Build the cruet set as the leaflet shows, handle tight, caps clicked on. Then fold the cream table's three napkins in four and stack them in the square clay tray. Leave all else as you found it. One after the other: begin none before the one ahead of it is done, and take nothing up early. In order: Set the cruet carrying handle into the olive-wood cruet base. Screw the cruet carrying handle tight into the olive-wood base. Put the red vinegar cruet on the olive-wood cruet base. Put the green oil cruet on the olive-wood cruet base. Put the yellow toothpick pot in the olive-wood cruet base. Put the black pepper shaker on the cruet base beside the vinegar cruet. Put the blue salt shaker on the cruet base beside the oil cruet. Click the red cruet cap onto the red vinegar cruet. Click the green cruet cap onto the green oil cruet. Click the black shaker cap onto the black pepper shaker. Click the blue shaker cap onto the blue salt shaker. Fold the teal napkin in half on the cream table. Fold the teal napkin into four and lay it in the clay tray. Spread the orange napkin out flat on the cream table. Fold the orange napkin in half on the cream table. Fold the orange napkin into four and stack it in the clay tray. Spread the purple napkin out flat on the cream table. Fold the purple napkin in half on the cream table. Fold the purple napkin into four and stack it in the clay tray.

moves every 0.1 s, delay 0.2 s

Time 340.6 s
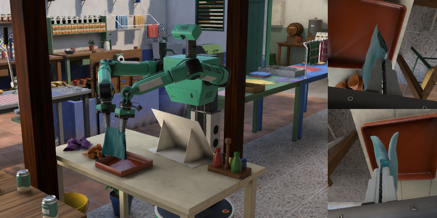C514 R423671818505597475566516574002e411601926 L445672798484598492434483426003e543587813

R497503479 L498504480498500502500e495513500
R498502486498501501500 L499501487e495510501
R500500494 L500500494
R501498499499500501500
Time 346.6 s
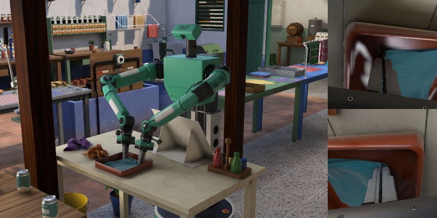C514 R445722833495593464563531571002e411629927 L467722813474595481437468429003e556617803

R501498501500500500511e500506502 L501499500500500500510
R501497501500500500524e499509505 L501498500500500500523
R501496502e499509505 L502496501
R503495502e499507505 L502494503
R504494504e500507503 L503493504
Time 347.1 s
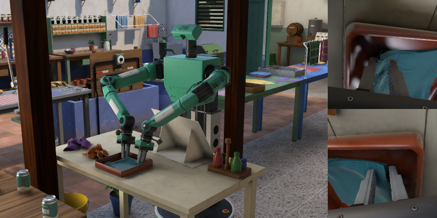C514 R445722833495593464563531571026e411630928 L467722812474595481437468429026e556617803

R505491505e498506507 L504491505
R505487506e498508508 L505487505
R505483505500500500503e498508508 L505483505
R504480504 L504480504
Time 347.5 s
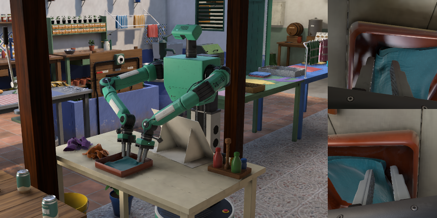C514 R446719834495593464563531571026e410633931 L468719814474595481437468429026e557615803

R501477502 L502478502500500500505
R497470501501498499500 L499472499501499500500e501484500
R493464501503496499507 L496466498502497499508e502481500
R487460503505492497500 L493460497504495498500e501480501
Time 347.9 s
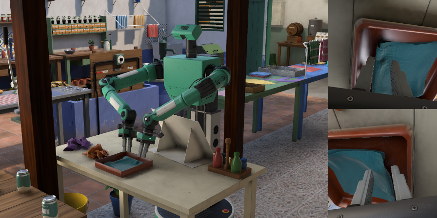C514 R447711836495593464563531571029e408633934 L469712815474595481437468429027e559610802

R483461505508489496503 L491460496507492497503e499483502
R480463505508488496500 L489462495508491496500
R482467503508488496500 L490467495507492496500
R487475503506491497500 L493474496505494498500
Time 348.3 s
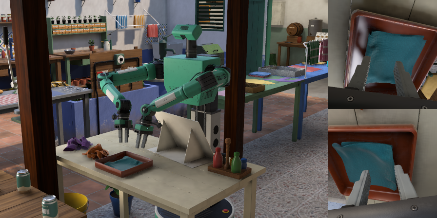C514 R442696837502595470556524579039e406623937 L467696813477596485441474423038e560602802

R492482502504494498500 L495482497503496499500
R496490502502497499500 L499491499
L500496501500500500503
L501499501500500500500
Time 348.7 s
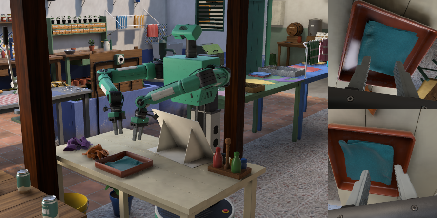C514 R436686837509597479546514588039e405618937 L463686811482598491448483416038e560598803

hold
hold
hold
hold
B500497500
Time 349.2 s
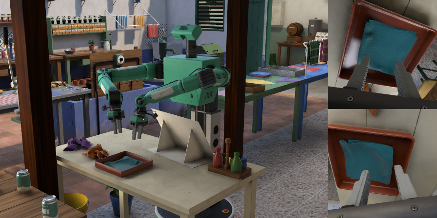C514 R435685837510598480545513588039e405618937 L463685811482598491448483416041e559598803

B499488500
L500499501 B497475500
B495462500
B494451500
B493443500
